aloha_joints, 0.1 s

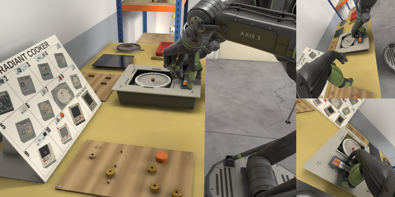R joints 71 10 -93 116 34 -101 101, 383 53 73, 0 1 -100, 100 0 0, 19, tips 17 23 107, 17 69 108, 6 45 63, -10 43 56, -22 42 51. L joints 73 88 -67 116 112 -63 -34, 383 319 196, 1 -1 -100, -53 85 -1, 59, tips 15 -10 124, 24 -84 125, 6 -84 125, -10 -40 66, -21 -39 60. Torso joints 352. Base. Camera 350 1015 506, 17 -87 -47, -98 -19 0
[1.279, 1.533, -1.177, 2.028, 1.948, -1.099, -0.587, 0.61, 0.015, -0.010, 0.124, 0.024, -0.084, 0.125, 0.006, -0.084, 0.125, -0.010, -0.040, 0.066, -0.021, -0.039, 0.060, 1.239, 0.171, -1.617, 2.018, 0.593, -1.765, 1.767, 0.20, 0.017, 0.023, 0.107, 0.017, 0.069, 0.108, 0.006, 0.045, 0.063, -0.010, 0.043, 0.056, -0.022, 0.042, 0.051, 0.352, 0.000, 0.000, 0.000]

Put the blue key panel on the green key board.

[1.279, 1.533, -1.177, 2.027, 1.949, -1.099, -0.587, 0.61, 0.015, -0.009, 0.124, 0.024, -0.084, 0.125, 0.006, -0.084, 0.125, -0.010, -0.040, 0.066, -0.021, -0.039, 0.060, 1.223, 0.196, -1.611, 2.033, 0.571, -1.728, 1.779, 0.04, 0.017, 0.028, 0.105, 0.018, 0.062, 0.105, 0.006, 0.045, 0.063, -0.010, 0.043, 0.056, -0.021, 0.042, 0.050, 0.352, 0.000, 0.000, 0.000]
